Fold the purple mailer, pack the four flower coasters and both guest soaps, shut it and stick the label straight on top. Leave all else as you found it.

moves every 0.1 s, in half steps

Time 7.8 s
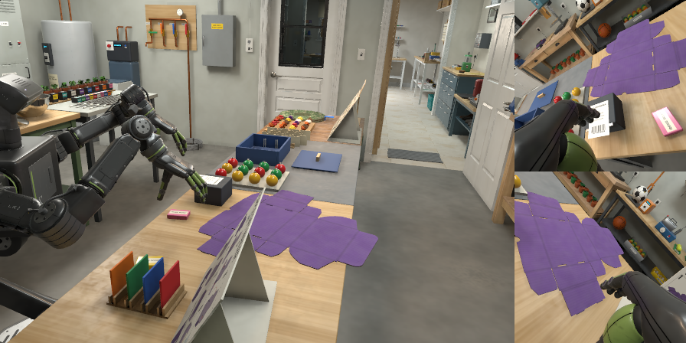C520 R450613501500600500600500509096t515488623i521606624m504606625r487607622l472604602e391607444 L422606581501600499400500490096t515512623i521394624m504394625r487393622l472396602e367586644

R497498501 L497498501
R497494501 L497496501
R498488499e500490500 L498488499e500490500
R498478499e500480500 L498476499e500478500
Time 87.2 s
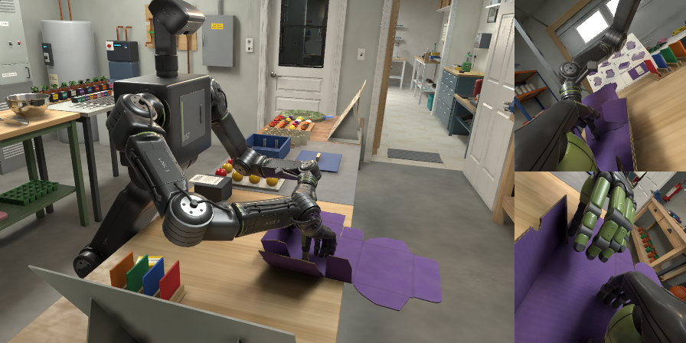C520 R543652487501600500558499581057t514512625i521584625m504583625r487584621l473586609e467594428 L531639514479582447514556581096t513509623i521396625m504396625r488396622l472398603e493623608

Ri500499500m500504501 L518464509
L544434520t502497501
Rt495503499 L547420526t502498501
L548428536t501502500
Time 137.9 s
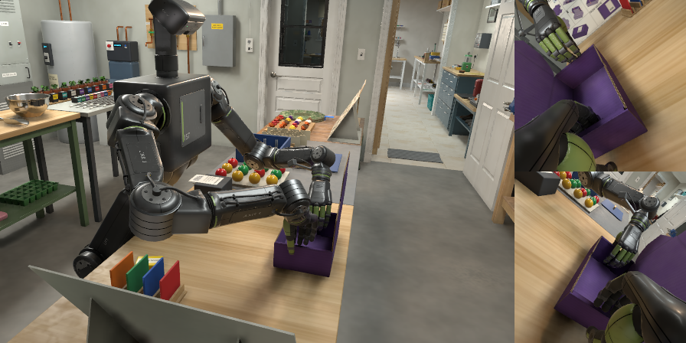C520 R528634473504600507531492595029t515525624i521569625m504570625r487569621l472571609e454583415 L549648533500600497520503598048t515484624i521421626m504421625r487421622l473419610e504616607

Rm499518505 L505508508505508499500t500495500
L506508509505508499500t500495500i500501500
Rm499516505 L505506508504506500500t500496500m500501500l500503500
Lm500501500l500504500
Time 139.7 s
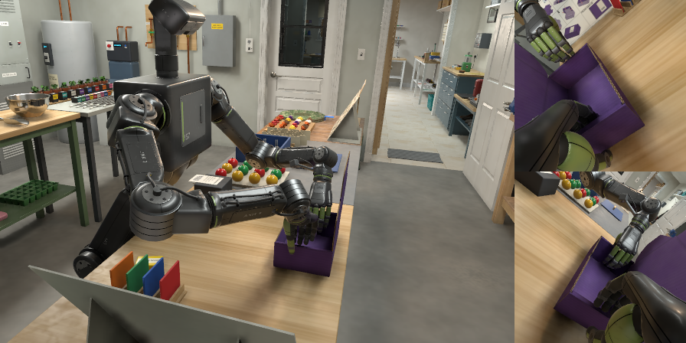C520 R528634474504600507531492595029t515525624i521569625m504570625r487569621l472571609e454583415 L550649534501600500525500597035t515467624i521417625m504417625r487418622l473421609e506615607

Lt501488495i499508499m500505499r500502500
Lt503475488i499516498m500509498r501504500l499500500
Lt504467483i499522497m500512498r501506499
Lt504475487i500519497r500506499
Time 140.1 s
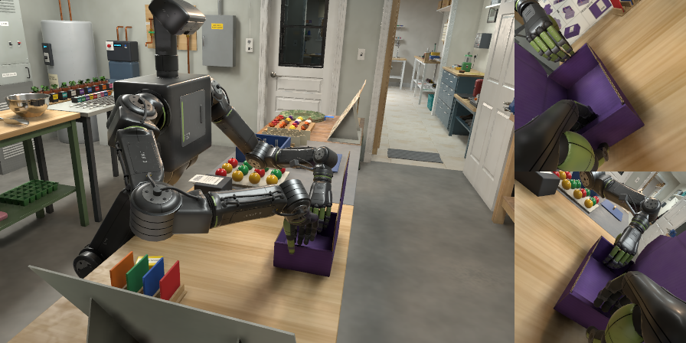C520 R528634474504600507531492595029t515525624i521569625m504569625r487569621l472571609e454583415 L550649534501600500525500597021t516457620i521421625m504420624r488420621l472421610e506615607

Li500520496m500511498l500501500
Rm499512506 Lt504475487i500520496m500511498r500505500
Li499519496m500510498r500505500
Lt503476487r500505500l500501500
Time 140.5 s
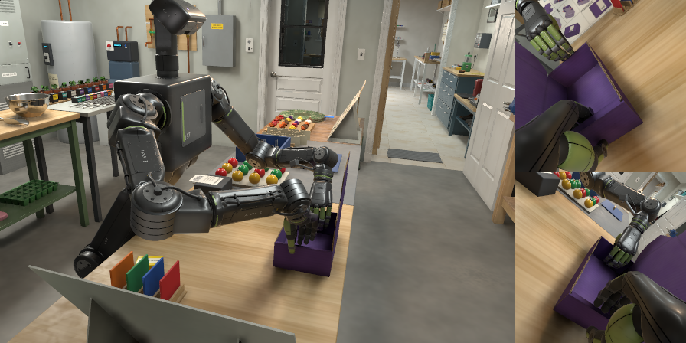C520 R528634474504600507531492595028t515525624i521569625m504568625r487569621l472571609e454583415 L550650535500600500525500597010t516453619i521428624m504427624r488425621l472422610e506615607

Lt503477487i499516496m501508499r500505499
Lt503479488m501506499r500505499l500501500
Rm499516506 Ll500501500
Lt503478488i500514497
Li500514496m500506498l500501500
Rm499517505 Lt503477487l500501500
Lm500507498
Rm499517505 Lt503476486l500501500
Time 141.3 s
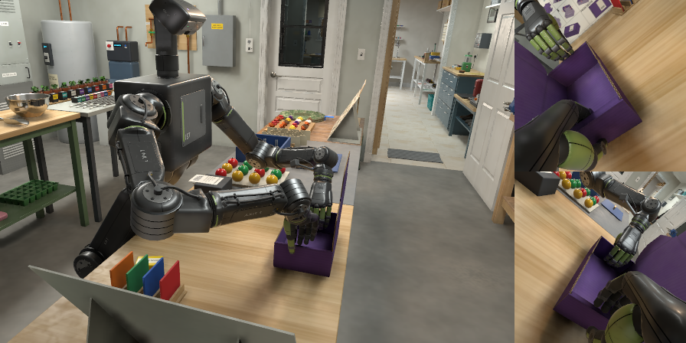C520 R528634474504600507531492595028t515525624i521569625m504568625r487569621l472571609e454583415 L550650535500600501525499597004t516450620i521432624m504431624r487430621l473424609e506615607

R499520497494500506500 Ll500501500
R510494499489500507500m499517506
R520482505487500506500t500501500i500499500m499506503r500497500l500497500 Lr501503500l500501500
R524502519t501509498i500495499m500490496 Lt503477487i499516496m500508498l500501500
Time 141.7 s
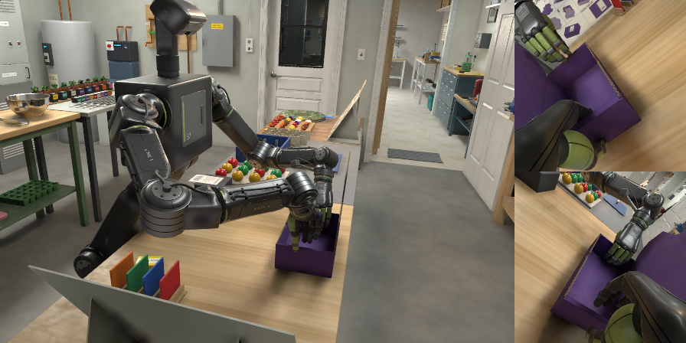C520 R530632474501600502532498595035t515525624i521569625m503582630r487569621l472571609e458582416 L551650534500600500525500597003t516449620i521431624m504430624r487429621l473424609e506615607

R515534525t501517496i500491498m501482494r500495500l500495500
R505560519t500503500i500496500m501489497r500497500
R500560507t500503500i500498500m500496499r500496500l500496500 Li500518495m500510497r500505499l500501500
R498538503t502513496i500495499m500497499
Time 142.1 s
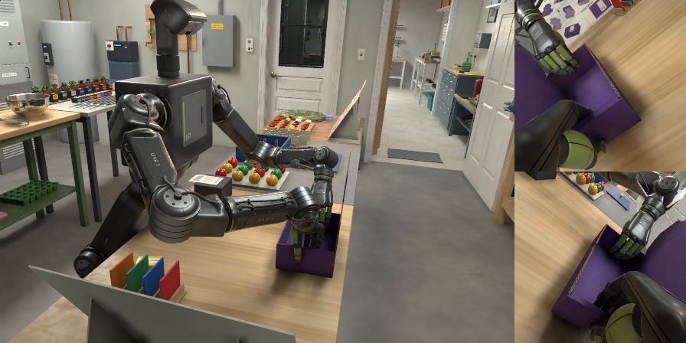C520 R533644477500600500532500595017t515531624i521562625m504565625r487563621l472565609e461587420 L551649534500600500525500597003t516449620i521431625m504430624r488430621l473425609e506615607

Rt503523491i499490496m500496498
Rt502520492i499492497
R499498506500500500500t502516494m500496499r500497500l500497500 Lt503475485l500501500
Rt502519493i500493498m500496499
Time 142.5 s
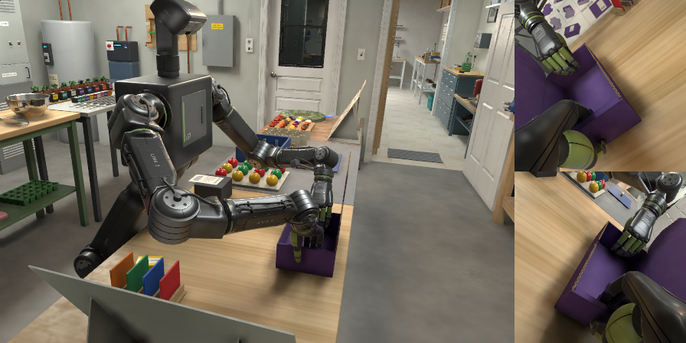C520 R533645476500600500532500595006t515537622i520557623m504560623r487561621l472563609e461587420 L551649535500600500525500597003t516450621i521432625m504431624r488431621l473426609e506615607

hold
Rt503520492i500492498m500497500r500498500l500498500
Rt503521492i500491497m500497500r500497500l500498500 Ll500502500
Rr501496499l500498500
Rm500497499
Rt503522491r501496498 Ll500502500
hold
Rr500497499l500498499
Lt502476486l500502500
R499494506 L497498498
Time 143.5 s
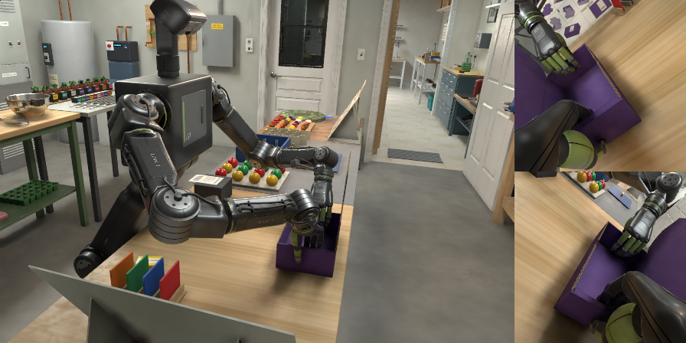C520 R533644476500600500532500595005t515537623i521556623m504558623r488559622l472559609e461587420 L551649535500600500525500597003t516450621i521432625m504431624r488431621l473430609e506615607

R499488506l501499500e504490498 L497490498
R499482506 L497484498
R500484504 L498486496i500515495m501509496l500502500
Rl500499500
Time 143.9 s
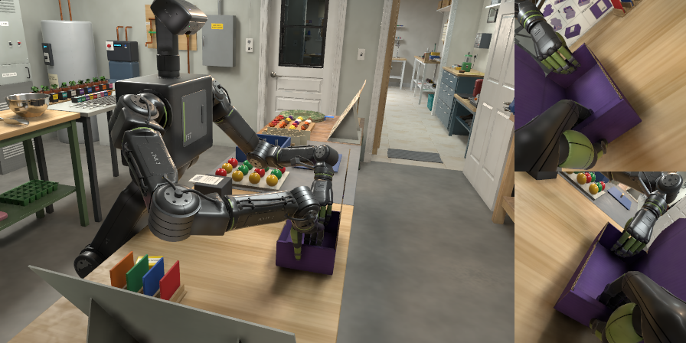C520 R533643477500600500531501595005t516537623i521556623m504558624r488559622l473560609e461586420 L550648535500600501525499597003t516450621i521432625m504431624r488431621l473431610e506615607

L498494496
hold
B499500500
Rt503522490 B492500500
B480500500
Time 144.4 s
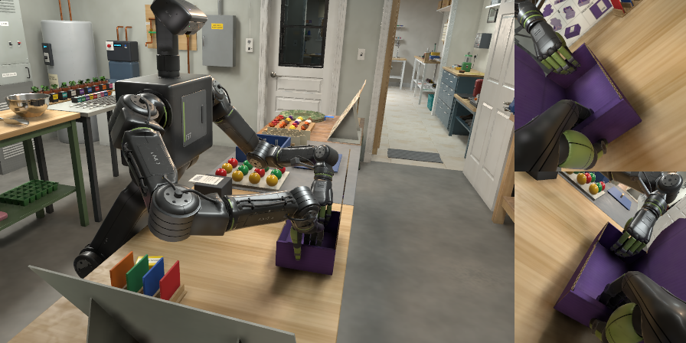C520 R532643477499600500531501595005t516537623i521556623m504558624r488559622l472560609e460586420 L550648535500600501525499597003t516451621i521432625m504432624r488431621l473431610e505615607

B467500500
B456501501
Rm501497498 B446501501
B440501501
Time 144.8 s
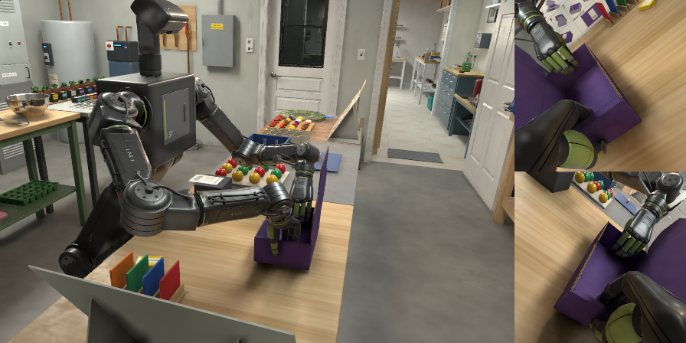C520 R518643481500600500531500595005t516537623i521556623m504558624r488559622l472560609e443585425 L535648540500600501525499597003t516451621i521432625m504432624r488431621l473431610e488615614

B437501500
B437501500
B439500501
B443500501
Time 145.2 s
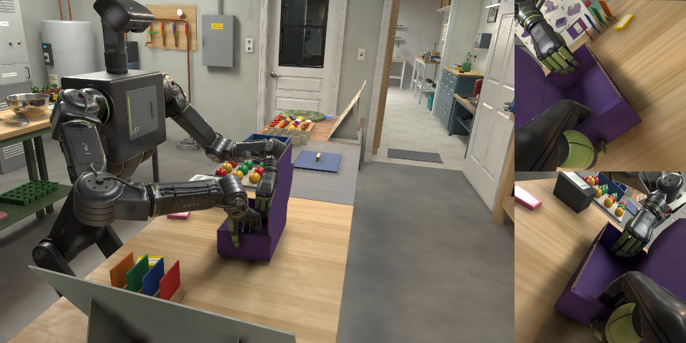C520 R491642490500600500531501595005t516537623i521556623m505558623r488559622l472560609e417586434 L509648548500600501525499597003t516451621i521432625m504432624r488431621l473431610e462615621

B450501500
B459501500
B470500501
B483500501
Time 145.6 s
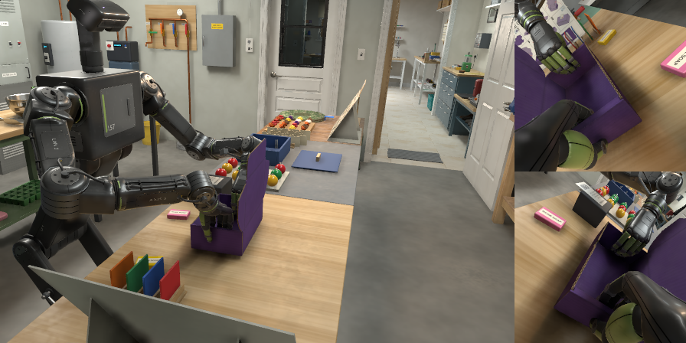C520 R470642497500600499531501595005t516537623i521556623m505558623r488559622l472560609e400586439 L488647555500600501525499597003t516451621i521432625m504432624r488431621l473431610e444615627

hold
hold
hold
Lt502476486m500509496r500504499l501501499
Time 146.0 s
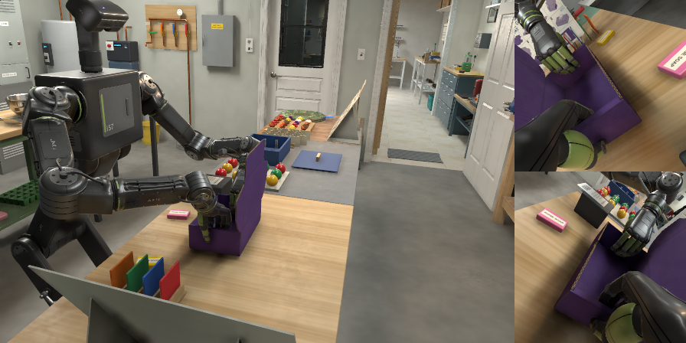C520 R470643497499600500531500595005t516537623i521556623m505558623r488559622l472560609e399586440 L488648555500600501524499597003t516451621i521432625m504432624r488431621l473431610e443615627

hold
hold
hold
Ri499491497
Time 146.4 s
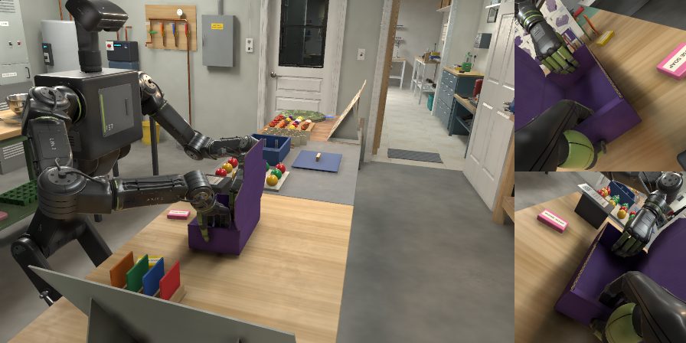C520 R470642497500600500531500595005t516537623i521556623m505558623r488559622l472560609e399586440 L487648555500600501525499597003t516451621i521432625m504432624r488431621l474431609e443615627

hold
Rt504522490i499490496
R500496504 L498498496
R500504504 L497504498
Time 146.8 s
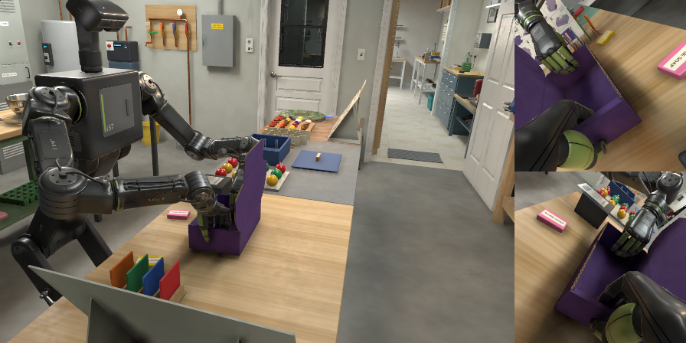C520 R470643497500600500531500595005t516537623i521556624m505558623r488559622l472560609e399586440 L487648555500600501525499597003t516451621i521432625m504432624r488431621l474431609e443615627

R500508504 L496508495t500482490i499512496m500508496
R500504504 L496504491496498500500t499487494i499509498m500507497r500502499l500500501
L497498486493498500500t500492497i500505499m500504499r500501500l500500501
L495496485492500502500t500498499i501500500m501500500r500499500l500500499
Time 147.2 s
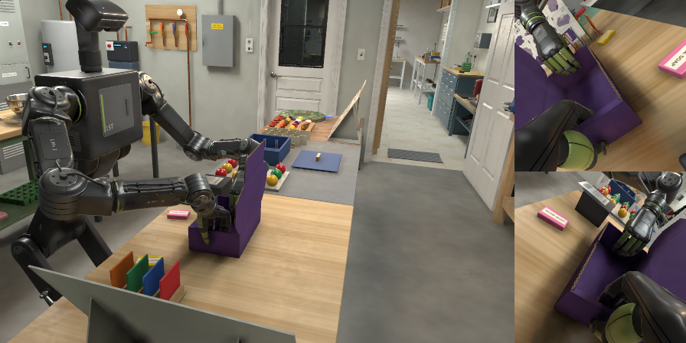C520 R470644497500600500531501595005t516537623i521556624m505558623r488559622l473559609e399586440 L487649555500600499524501597004t515452622i521433625m504433623r487432621l474431609e442616627

Ri500491496 L493484484t501499499i501497500m500497501r500497500l500498499
L491452488495502501500t501500499i500494501m500494501r500495500l500496499
R500496507 L491420495t501504499i500494501m500494501r500495500l500495500
L490408501496502500500t501511499i500498500m500498501r500499500l499499501
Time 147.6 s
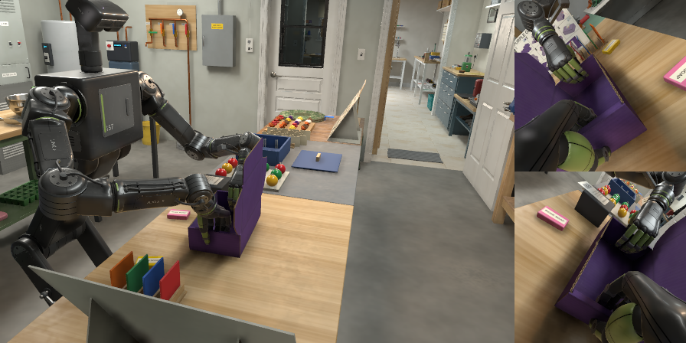C520 R470644497500600500531500595005t516537623i521556623m505558623r488558622l473559609e399586440 L486640553499600496525504597019t515463624i521429625m504428624r487427621l474428608e444614627

L490422508t501513499i500503500m500502501r500503500
Rm499498500 L494462525t500513500m500504501
Rt502522490i499486495m500495499l500498500 L497502528t500507501
L496530519499502502500t499501501r500501501
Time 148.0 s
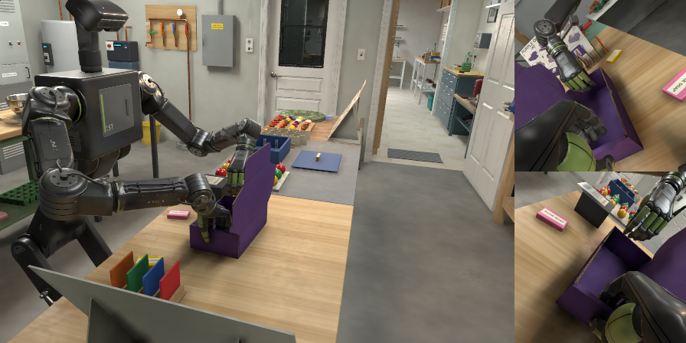C520 R470644498500600500531500595004t517539622i521558624m504558624r488558621l473558609e399587440 L485632556499600494525506597030t515476624i521432625m504431625r487430621l473428609e445612630

L499534506t500499501
L499522502i500499500
hold
hold
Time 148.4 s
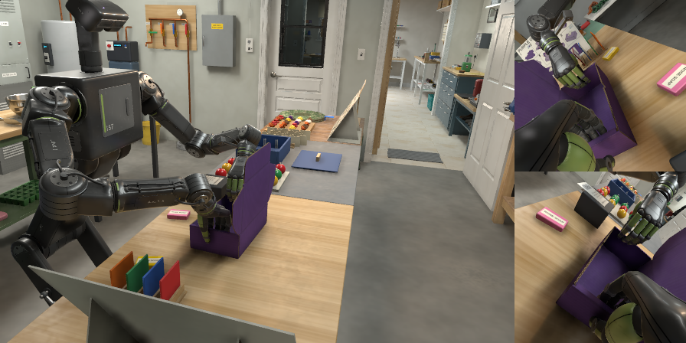C520 R470644498500600500531500595004t517539622i521558624m505558624r488558621l473557609e399587440 L485637557498600494526506596029t515475625i521431625m504431626r487430621l473429609e443613631

Lr500501499
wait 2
R496498500 L496496502
Rt501522491m500495498
R497498498 Lr500502500
hold
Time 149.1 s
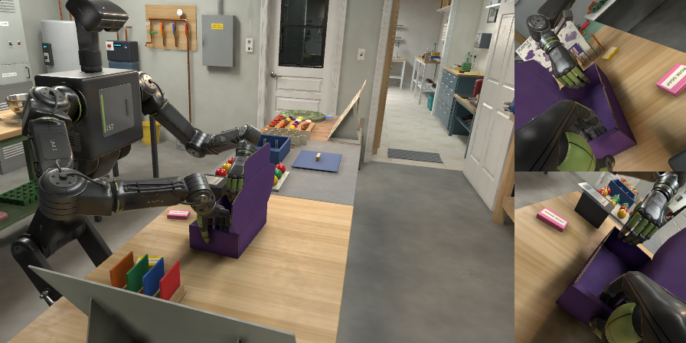C520 R470644497500600500531500595004t517539623i521558624m505558624r488558621l473557609e399587440 L485637557498600494526506596029t515475625i521431625m504430626r487429622l473429609e443613631

Lm500501499
Ri499484493m500494497 L499496502
L500478500r500503499
L503458499
L520466502501506498500m500502499r501504499
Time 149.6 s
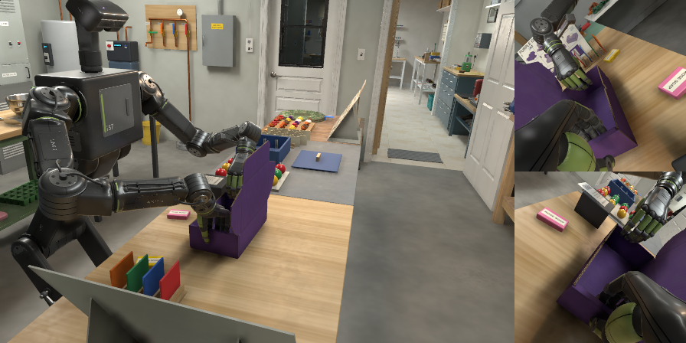C520 R470644498500600500531500595004t517539623i523558624m504558624r488558621l473557609e399587440 L485632557498600494526506596030t515475625i521431625m504430625r487428622l473429609e445612631

L537490508500514500500
L534514509500512500500r501506499
Rt499520491r500499500 L516530508i499502500m500505499r500508498
L504524505i499503500r500509498
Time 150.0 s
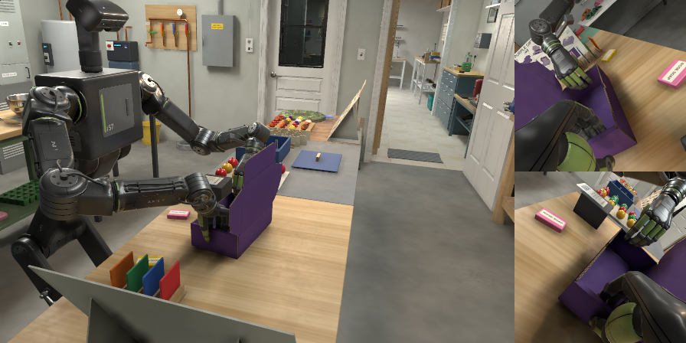C520 R470644498500600501531499595004t518540623i523560625m504558624r488557621l473557609e399587440 L491635557498600494534506594032t515475625i521429626m504428626r488427622l473429609e448610628

R493500496 Lm500506499r500509498
Lm500506499r500509498
Rt498519491i497481492 Li500503499m500506498r500509498
Lm500506498r501510498
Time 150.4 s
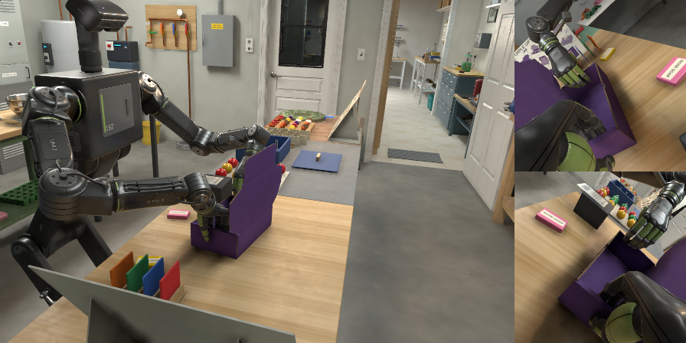C520 R470644498500600501531499595004t518540623i522560625m504558624r488557621l473557609e399587440 L490636557498600494534506594030t515475625i521431626m504430626r487429622l473429609e448610628

L492498509500494500500m500506498r501510497
L481498512500488500500
L475498515501484498500
L474498517501484498500
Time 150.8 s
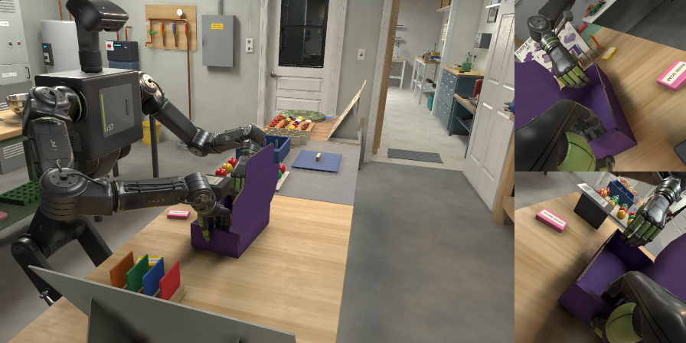C520 R470644498500600501531499595004t516541622i520560625m504559624r488558622l473557609e399587440 L488636558498600494529506595029t515475625i521432625m504431625r487430622l473429609e445612631

L475498515500486500500i500501500
L475498515500486500500t500501500i500499500m501504499r501507498l500499500
L480498506501490498500m501503499
Rm500492497r500496499l501497499 L490498497501494498500t500503500i500497500m500502499r501506498l500497500
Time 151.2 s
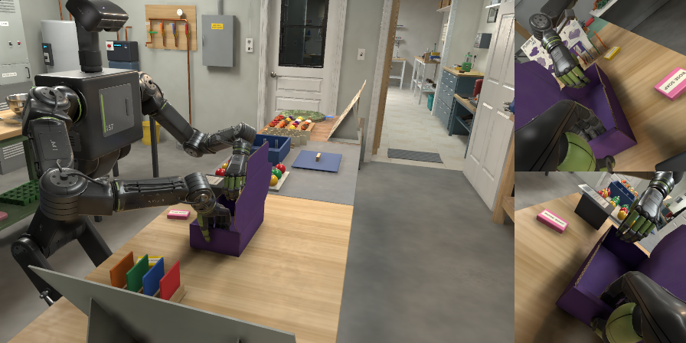C520 R470644498500600501530499595004t515540623i520558624m504559624r487559622l472559610e399587440 L482636559499600494520506598030t515476625i521431625m504431625r488430622l473428609e440614635

L495498490i500497500m500501498r500505498
L494498487
Ri500484494 L501486491m500499499r500503498
L509472496m500497501r500502499
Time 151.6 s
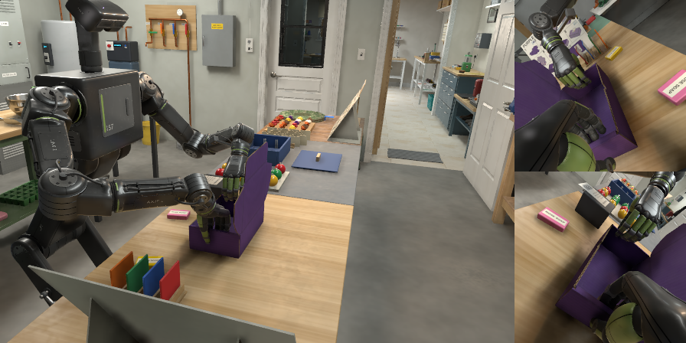C520 R470644497500600500531500595004t515538623i520557624m504558624r487558622l473557609e398586440 L481635557499600494519506598033t515478625i521428625m504431624r488433620l473426609e441614633

L515464498r500498500
L515464498m500498501r500495502
L508476498m500499501r500495502
Rt501522490i500485493m501495497l499500500 Lr500496501
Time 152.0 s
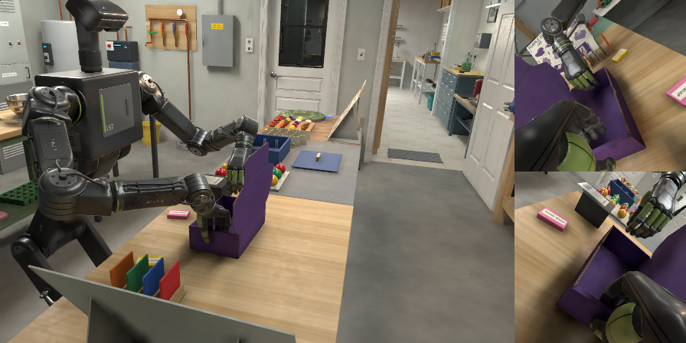C520 R470644497500600500531500595004t515538623i520557625m504557624r487557622l473557609e398586440 L485629556499600494519506598035t515478625i521428625m504429625r488429621l473426609e445612632

hold
hold
hold
Rt500519492i498487494m500495498 L506498506500506500500
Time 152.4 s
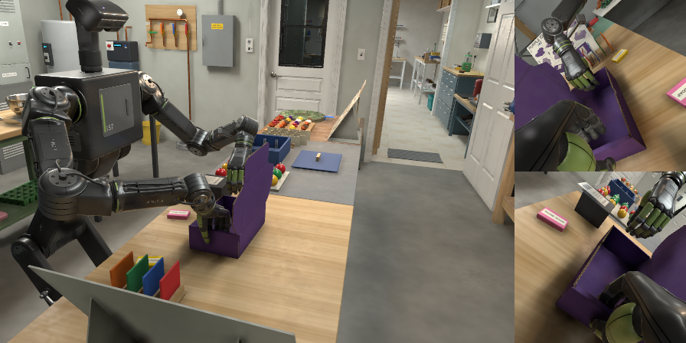C520 R470644497500600500531500595004t516538623i522557624m505557623r487557622l472557609e398586440 L485629556499600494519506598035t515478625i521428625m504428626r488427621l473426609e445612632

Rt500508497i499495498m500498499r500499500 L513500513500514500500
Rt500499500i500501500m500501500r500501500l500501500 L516500517500516500500
L514502515500514500500
Rt500498500i501503500m500503500r500503500l500503500 L508510510500508500500
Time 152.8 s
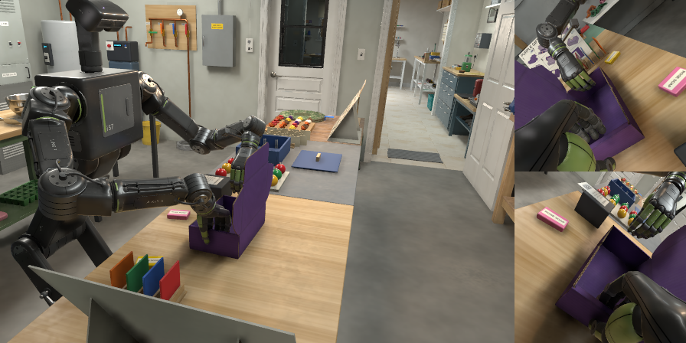C520 R470644497500600500531500595008t516536623i522558625m505559624r487558622l472558609e398586440 L488629559499600494530506595035t515478625i521428625m504428626r488427621l473426609e447609631

Rt500495500i501505500m500505500r500506500l500507500 L501522503500504500500
Rt499489501i500510501m500509501r500509500l500510500 L497530501
Rr500509500l500509500 L497528501
Rl500507500 L499520502
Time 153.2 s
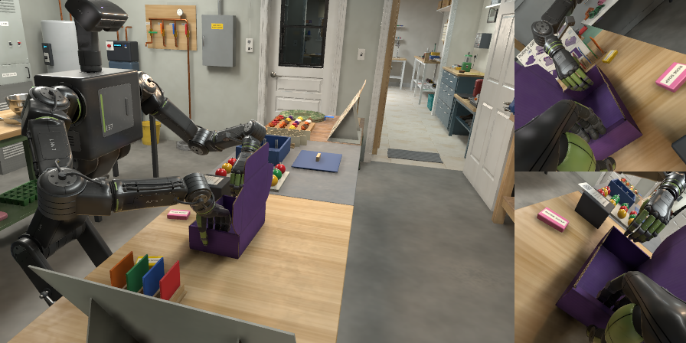C520 R469644497500600500531500595025t515527624i522567625m505567624r487567622l472567609e398586440 L488633559499600493531507595034t515478625i521429625m504429625r488427621l473426609e446610631

Li500499501m500499500
Ri499500500m499501501 Lm500498500
hold
Li500498502m499498501
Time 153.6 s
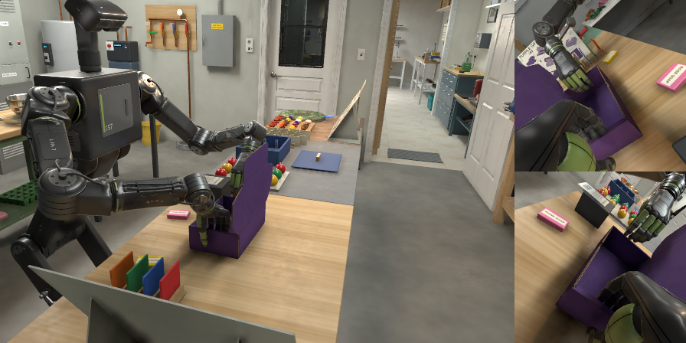C520 R469644497500600500531500595029t515524624i521568625m504569625r487569622l472571609e399587440 L488633559498600492531508595034t515478625i521429625m504428625r488427621l473426609e446610631

Lm499498501
hold
Li499498501
R502498501 L498518503i499497501
